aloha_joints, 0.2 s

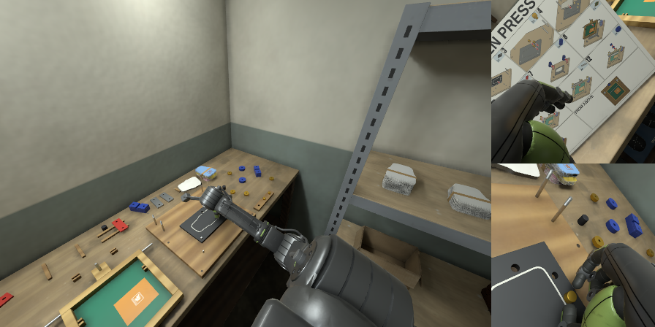R joints 17 34 -5 95 -1 -90 61, 491 -461 827, 3 -5 -100, 50 -86 6, 11, tips 18 28 107, 18 64 108, 6 45 64, -10 41 57, -22 41 52. L joints -15 52 36 132 74 -89 -5, 331 357 969, -1 -1 -100, -91 42 0, 96, tips 15 12 123, 21 -106 124, 4 -106 125, -13 -107 122, -28 -104 102. Torso joints 426. Base. Head -54 31. Camera 73 -73 1418, 50 -69 -52, -81 -58 0
[-0.265, 0.907, 0.634, 2.312, 1.294, -1.546, -0.081, 1.00, 0.015, 0.012, 0.123, 0.021, -0.106, 0.124, 0.004, -0.106, 0.125, -0.013, -0.107, 0.122, -0.028, -0.104, 0.102, 0.299, 0.595, -0.094, 1.667, -0.012, -1.578, 1.069, 0.12, 0.018, 0.028, 0.107, 0.018, 0.064, 0.108, 0.006, 0.045, 0.064, -0.010, 0.041, 0.057, -0.022, 0.041, 0.052, 0.426, 0.000, 0.000, 0.000, -0.949, 0.549]

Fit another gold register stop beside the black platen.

[-0.265, 0.907, 0.634, 2.313, 1.293, -1.547, -0.081, 1.00, 0.015, 0.012, 0.123, 0.021, -0.106, 0.124, 0.004, -0.106, 0.125, -0.013, -0.107, 0.122, -0.028, -0.104, 0.102, 0.314, 0.623, -0.050, 1.691, 0.004, -1.643, 1.059, 0.14, 0.017, 0.027, 0.107, 0.017, 0.066, 0.108, 0.006, 0.044, 0.072, -0.010, 0.041, 0.062, -0.022, 0.040, 0.055, 0.426, 0.000, 0.000, 0.000, -0.948, 0.549]
